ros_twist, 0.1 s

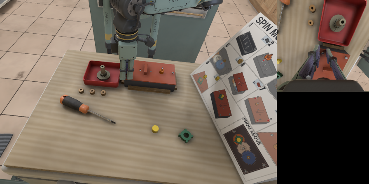R 598 60 82, 0 0 -100, -96 -28 0, 18. Base. Camera 1032 135 516, -63 -3 -78, -14 99 7

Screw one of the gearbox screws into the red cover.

twist: {linear: {x: 0.000, y: 0.000, z: 0.000}, angular: {x: 0.00, y: 0.00, z: 0.00}}
gripper: {position: 0.013}
cmd_vel: {linear: {x: 0.000, y: 0.000}, angular: {z: 0.00}}
